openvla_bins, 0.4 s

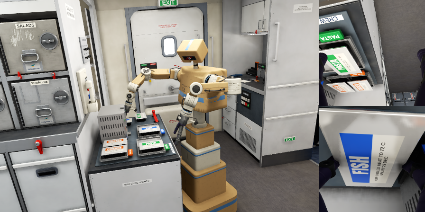R -307 129 1886, -30 92 25, 11 29 -95, 85, tips 0 -53 146, 0 48 147. L 96 181 1282, -33 90 28, -1 30 -95, 126, tips 0 75 146, 0 -74 147. Base. Camera 713, -8 -95 -30

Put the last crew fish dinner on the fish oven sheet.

128 70 128 128 128 128 141 128 128 128 128 128 128 128 128 128 128 128 128 255 128 128 128 128 128 128 128 128 128
